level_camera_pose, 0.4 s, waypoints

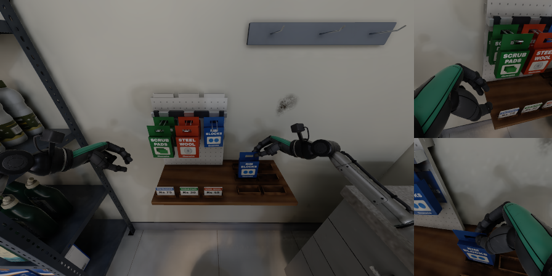R 203 365 455, -71 70 11, 8 -7 99, 0, tips 15 39 124, 24 53 125, 6 52 125, -10 40 65, -21 39 59. L -269 323 345, 64 76 13, 8 10 -99, 20, tips 15 -29 125, 23 -65 126, 7 -65 125, -10 -40 66, -21 -39 60. Base. Head 0 22. Camera 515, 0 54 84, 100 0 0
R551591364429570511508493599000t500500500i500500500m500500500r500500500l500500500 L433581336564576513508510401020t500500500i500500500m500500500r500500500l500500500 B500500500 E500500

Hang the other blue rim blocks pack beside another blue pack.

R551569363t503523489i497489495m499490495r500500496l501501496
